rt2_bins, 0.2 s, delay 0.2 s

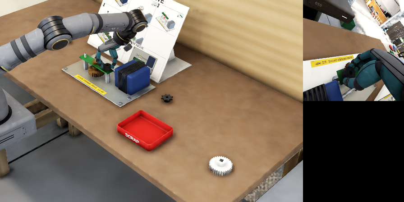R 512 -56 81, 1 0 -100, -57 82 0, 23, tips 13 21 104, 20 57 105, 5 56 105. Base. Camera -460 -1306 1058, 56 58 -58, 73 -68 2

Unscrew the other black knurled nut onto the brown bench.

0 128 128 128 128 128 128 232 128 128 128 128 128 128 128 128 128 128 128 128
